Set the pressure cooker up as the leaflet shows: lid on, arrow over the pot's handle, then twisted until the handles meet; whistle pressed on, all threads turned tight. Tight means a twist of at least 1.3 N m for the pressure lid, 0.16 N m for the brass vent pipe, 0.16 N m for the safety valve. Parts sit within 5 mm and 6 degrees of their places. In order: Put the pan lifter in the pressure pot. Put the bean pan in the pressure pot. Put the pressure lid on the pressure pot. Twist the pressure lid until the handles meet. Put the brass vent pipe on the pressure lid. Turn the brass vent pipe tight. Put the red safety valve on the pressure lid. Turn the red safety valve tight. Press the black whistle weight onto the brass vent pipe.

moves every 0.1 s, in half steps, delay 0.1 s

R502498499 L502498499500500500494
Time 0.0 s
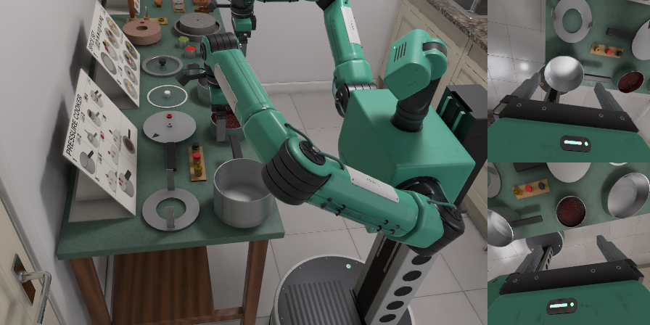C542 R504669564499600500486500599110e581634613 L491673474500600501486499599110e530633390

L498506493
L489520487500500500484
L474542473
L457566458500500500482
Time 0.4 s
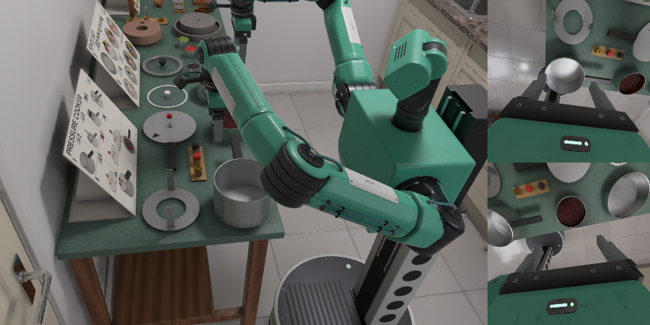C542 R504669564499600500486500599110e581634613 L488677472500600500487500599088e529635388

L443586448
L438592445500502500482
L438594443e482556475
L440594445500502502484e485552480
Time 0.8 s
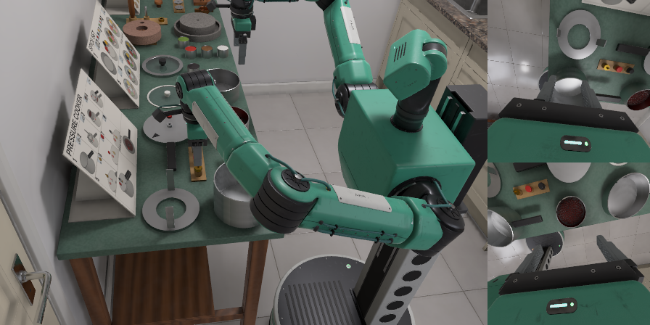C542 R504669564499600500486500599110e581634613 L475697460501600500487500599051e525647382

L440592445e486552484
L442590446500500502495
L453572457
L468548471
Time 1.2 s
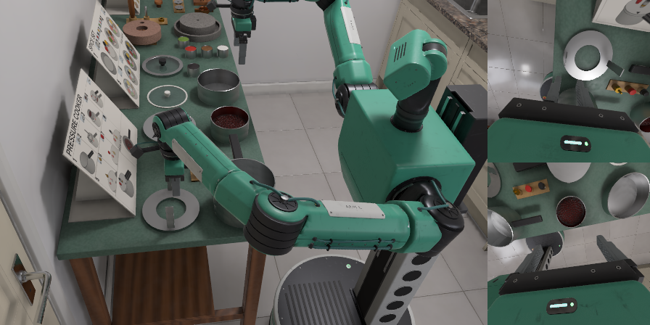C542 R504669564499600500486500599110e581634613 L462716450500600500488500599030e522658379

L484522483
L498508493
hold
hold
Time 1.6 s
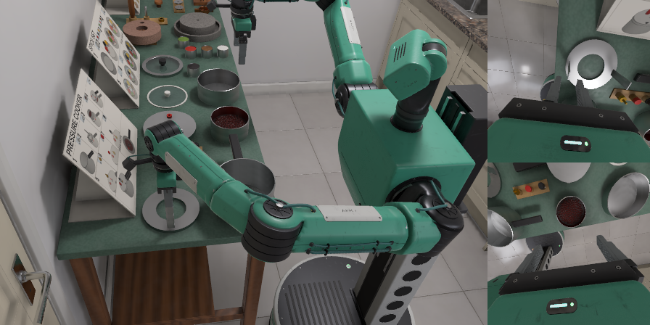C542 R504669564499600500486500599110e581634613 L460719448500600500488500599030e521660378

hold
hold
L503496497
L505494497
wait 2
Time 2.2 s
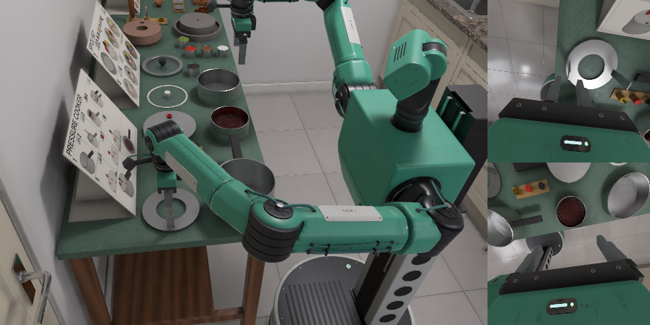C542 R504669564499600500486500599110e581634613 L460719448500600500488500599030e522660378

hold
L500522500500502500500
L498544501
L498548500
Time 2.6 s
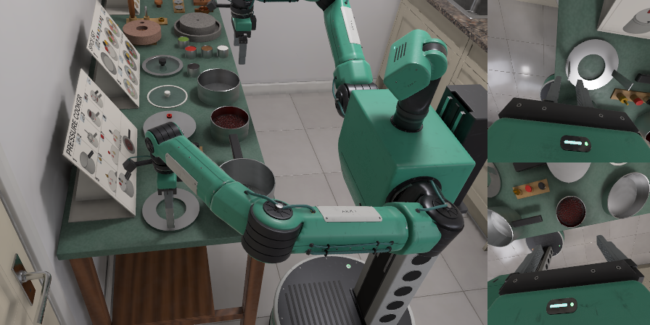C542 R504669564499600500486500599110e581634613 L460723449500600500488500599030e521662378

L500538500
L504520499
L504506499
hold
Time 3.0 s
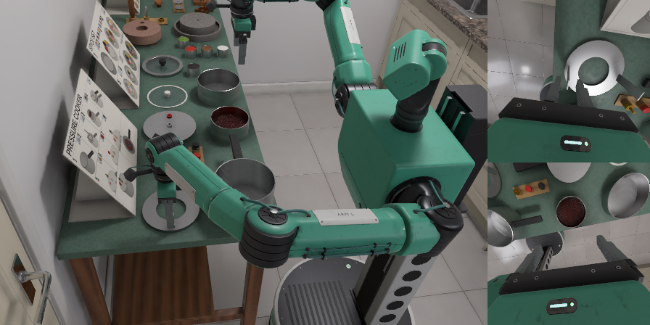C542 R504669564499600500486500599110e581634613 L459729449500600500488500599030e520665378

hold
L502498499500502500470
hold
hold
